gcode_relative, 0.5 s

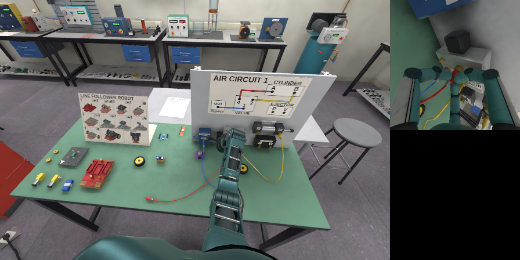R 642 278 102, 74 22 -64, 67 -37 65, 8, tips 0 -16 136, 6 4 133, -12 7 136. Base. Head 41 46. Camera 88 50 772, 53 45 -72, 65 -76 0

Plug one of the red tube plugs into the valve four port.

G91 G1 X-5.8 Y-4.5 Z0.3 A0.0 B0.0 C0.0 S17.5
M100 (thumb) 0.0 -13.4 6.0
M100 (index) 6.3 3.2 0.0
M100 (middle) -14.9 10.5 9.2
